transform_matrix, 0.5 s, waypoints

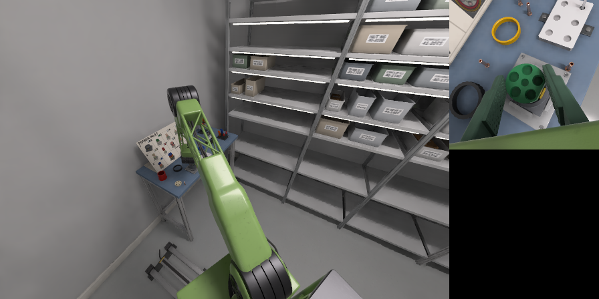R 965 -145 81, 63 -29 -72, -42 -91 0, 51. Base. Camera 13 148 939, 66 -43 -61, -54 -84 0
matrix: 0.655 -0.420 0.629 0.965 -0.301 -0.908 -0.293 -0.145 0.693 0.002 -0.721 0.081; gripper: 0.051
base: 0.000 0.000 0.000

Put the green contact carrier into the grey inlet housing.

matrix: 0.653 -0.418 0.632 0.965 -0.301 -0.908 -0.290 -0.145 0.695 -0.001 -0.719 0.077; gripper: 0.041
